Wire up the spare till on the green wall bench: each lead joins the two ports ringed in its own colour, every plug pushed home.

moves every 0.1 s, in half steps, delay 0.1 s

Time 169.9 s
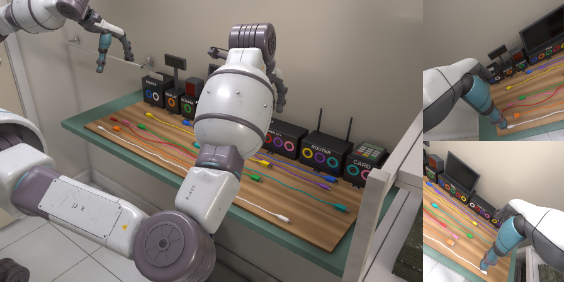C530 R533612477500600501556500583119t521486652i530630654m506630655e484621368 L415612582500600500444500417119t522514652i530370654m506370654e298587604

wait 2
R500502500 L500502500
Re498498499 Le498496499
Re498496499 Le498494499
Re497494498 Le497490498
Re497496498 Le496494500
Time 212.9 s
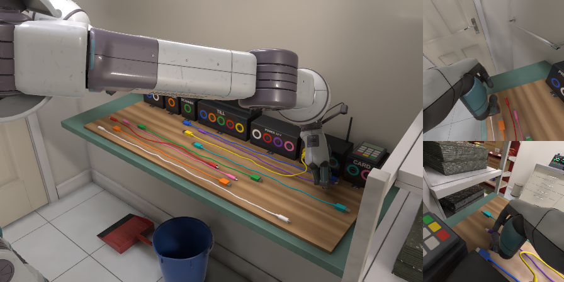C530 R588671479533594488466500406000t524546632i527569634m508555579e530569427 L400644589516596523582501443011t524464633i526419635m508446593e322537584

R537464401499484502500t505519489i504483489
R540468400499484502500
R539470402499484502500
R536470410500486500500t504518491i503484491e511462409
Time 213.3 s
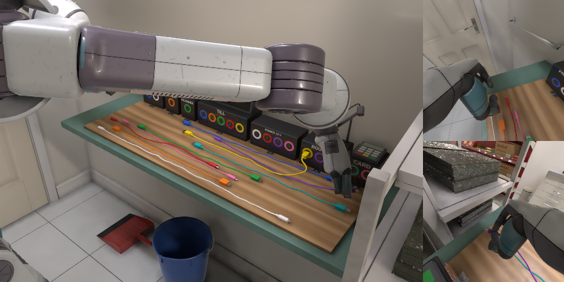C530 R596664459533594492477500403000t524546632i527569634m508556579e535561406 L400644589515596524582501443011t524464633i526419635m508446593e322537584

R527474425500486500500e506466424
R498484473502484501500
R469496521503480502500t503515491i501486491m500501499
R452502552507472504500t503512494i500489494
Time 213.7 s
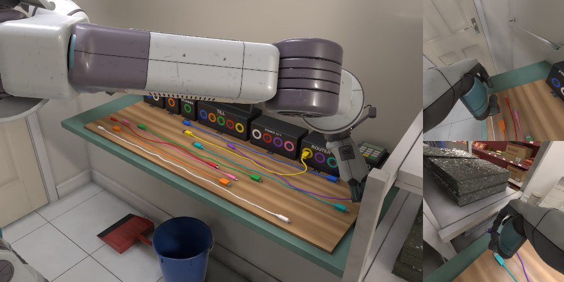C530 R596660452534594498489502401000t525546633i532569635m508556579e536556395 L400644588515596524582501443011t524464633i526419635m508446593e322537584

R453502554507466504500t503514492i498487492
R455500550507464507500t505516491i496487492
R455500547507464507500i502486491
R455500547509464508500
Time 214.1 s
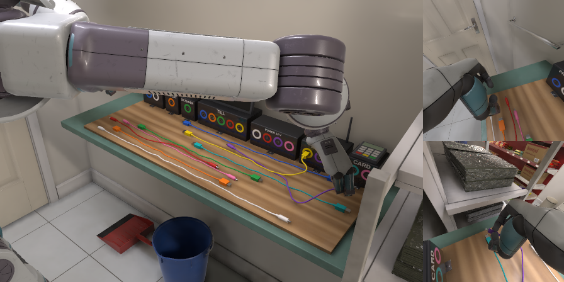C530 R587660464529595510513506401000t525546632i527570635m508557578e536554392 L400644589515596524582501443011t524464633i526419635m508446593e322537584

R455502550509462508500i503486492
R457502551508462510500t503512494i502490494e501488491
R455502550506462509500t503511494
R455502550506464509500t503509496i501493496
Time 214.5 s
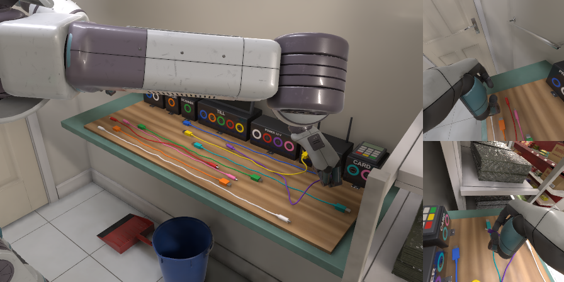C530 R577661474520596522538513408000t525546632i527570635m508557578e536552391 L400645589515596524582501443011t524464633i526419635m508446593e322537584

R458502549505464510500t502508496
R465504554505464510500t503509496
R471512555505464510500t502508496i501493496
R488524551505466510500
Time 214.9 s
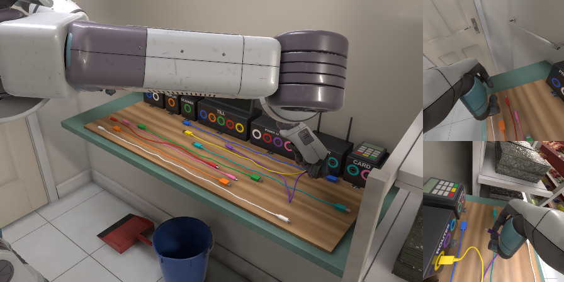C530 R568662487505596529561520424000t525546632i527570635m508557578e536552392 L400644589515596524582501443011t524464633i526419635m508446593e322537584

R506528541504470509500t503510495i502491495
R511520523501480505500t503512494i502489494m500499501
R506508509502492501500t503514493i502487493
R501502498
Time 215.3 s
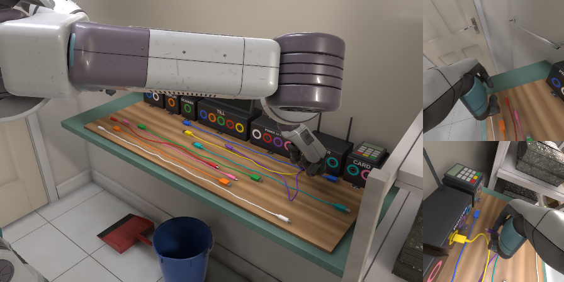C530 R570666491498595530569523431000t525546632i527570635m508556579e536554394 L400645589515596524582501443011t524464633i526419635m508446593e322537584

Rt503510495i502491495m500501499
Rt502508496i501493496
Rm500500499
hold
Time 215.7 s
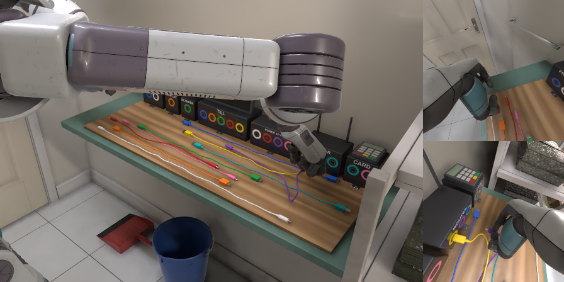C530 R569665491499595530569523431000t525546632i527570635m508557578e536554394 L400644589515596524582501443011t524464633i526419635m508446593e322537584

hold
R512502512504496498500
R524502526506490494500e500498512
R530504535509486494500e500500516
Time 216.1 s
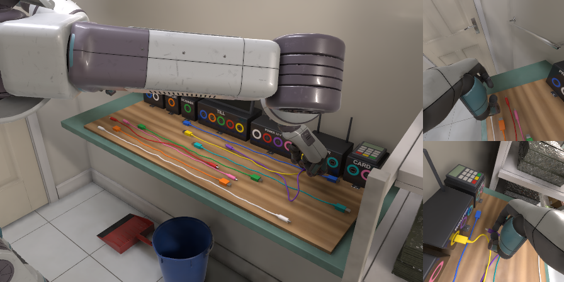C530 R572666494500594533573523435000t525546632i527570635m508556578e536554395 L400644589515596524582501443011t524464633i526419635m508446593e322537584

R532504536509486494500t503510495i502491495m500500501
R531504530508488495500t503512494i502489494
R524504526508490495500t503514492i502487493
R520500521t503516491i503485492
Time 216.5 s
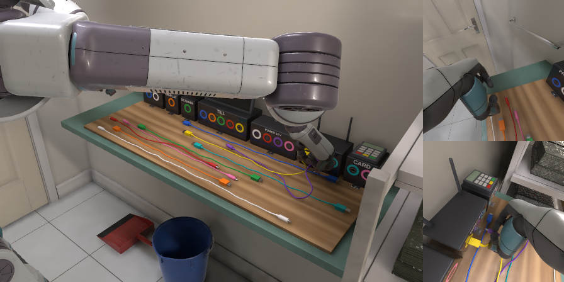C530 R578667500500593537578524442000t525546632i527570635m508556578e536555398 L400645589515596523582501443011t524464633i526419635m508446593e322537584

R515500518t504518490i504484490
R512500514t503515492i503487492m500500499
R510500511t503511494i502491495m500501498
R510500511t502508496i501493497
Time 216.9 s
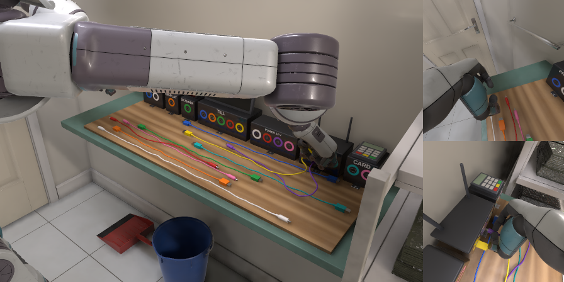C530 R581667503500593538578524442000t525546632i528570635m508556578e536556400 L400645589515596524582501443011t524464633i526419635m508446593e322537584

R510500511m501500500
R507500511501500498500t503510495i501491495
Rt503512494i502488493
Rt503514492i503486492m500500501
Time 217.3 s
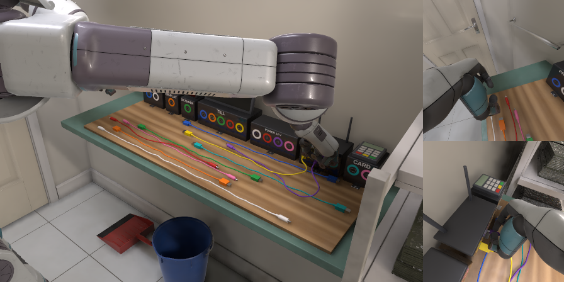C530 R582666505501592538578523442000t526546632i527571635m509556578e536556402 L400644589515596524582501443011t524464633i526419635m508446593e322537584

Rt503516491i503485491
Rt503518490i504483490
Rt503519489i504482489
R504500505
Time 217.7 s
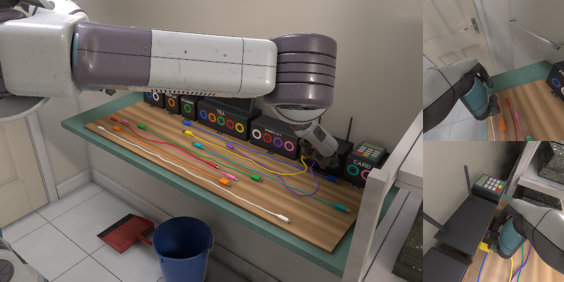C530 R582666505501592538578523442000t526546632i527570635m509556578e536556402 L400644589515596524582501443011t524464633i526419635m508446593e322537584

R506500506
hold
hold
R509500512t504522486i505479486
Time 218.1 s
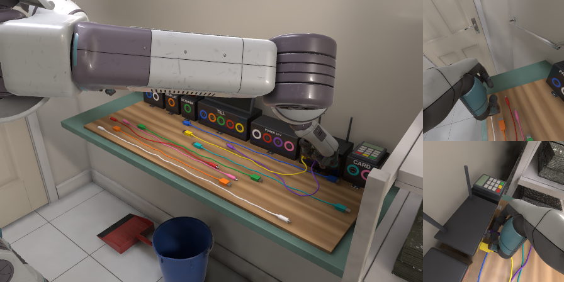C530 R582666505501592538578523442000t525546632i527570635m509556578e536556402 L400644589515596524582501443011t524464633i526419635m508446593e322537584

R513502517t504523486
R515500518t505525485i505477485
R510498518
R509498515t504524486i506476484
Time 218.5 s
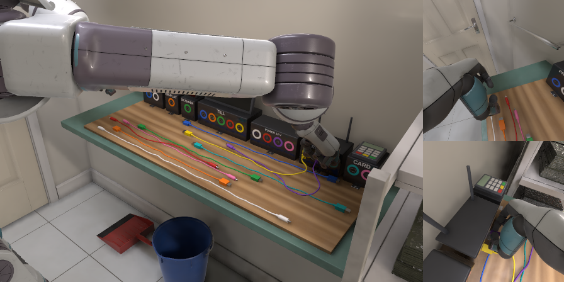C530 R583667506501593538578523442000t524547632i527571636m509556578e536557403 L400644588516596524582501443011t524464633i526419635m508446593e322537584

hold
R504498509
R500498504
hold
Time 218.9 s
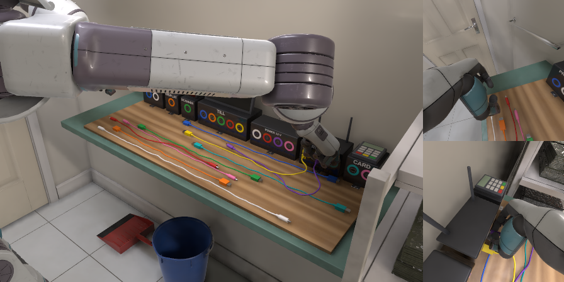C530 R583667506501592538578523442000t523547633i527571636m509556578e536557403 L400644589515596524582501443011t524464633i526419635m508446593e322537584

hold
hold
hold
R498498503t503518490i504481488
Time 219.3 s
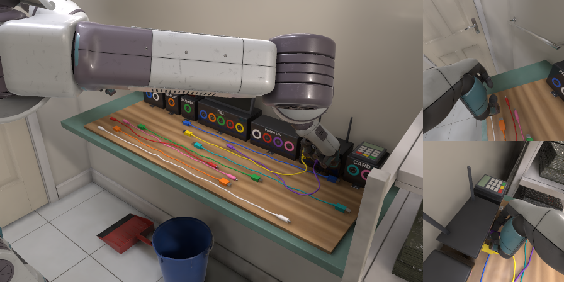C530 R583667506501592538578523442000t523547633i527571636m509556578e536557403 L400644589515596524582501443011t524464633i526419635m508446593e322537584

R497498501t501506497i501493497
R496500500t500499500i500500501
Ri500501500
R496500500t500499500
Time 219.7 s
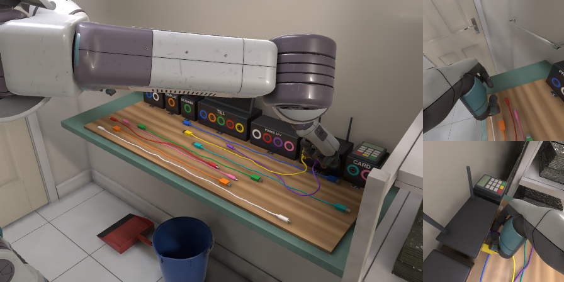C530 R583667506501592538578523442000t524546633i527572637m509556578e536556403 L400644589515596524582501443011t524464633i526419635m508446593e322537584

R497500498t500499499i500501499
R494500491t500497499i500503499
R488500486t500494500i499506499m500499504
R484500481m500498509
